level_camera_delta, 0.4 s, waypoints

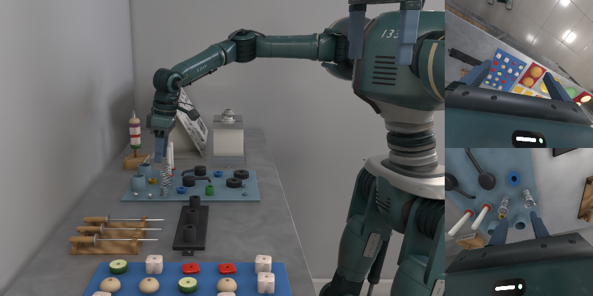R -172 355 1183, -13 99 1, -9 0 -100, 46. L 234 46 684, 0 100 0, 28 0 -96, 110. Base. Camera 1341, 0 27 96, 100 0 0

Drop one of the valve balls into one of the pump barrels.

R470555456500492499500 L500500500500500500500 B500500500
